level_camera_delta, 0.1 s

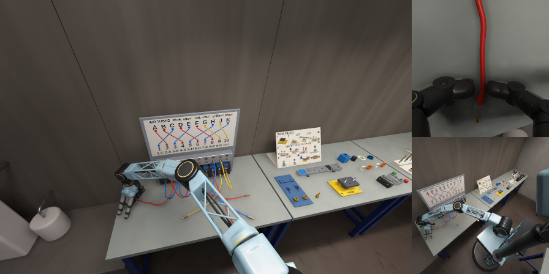R -478 997 654, -1 100 1, -34 0 -94, 12, tips 0 -19 157, 30 125 157, 0 16 159, -30 122 160. Base. Head -9 36. Camera 1000, 0 58 81, 100 0 0

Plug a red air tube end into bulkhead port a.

R500501499500500500494t500502501i500500500m500496501r500503497 B500500500 E499500
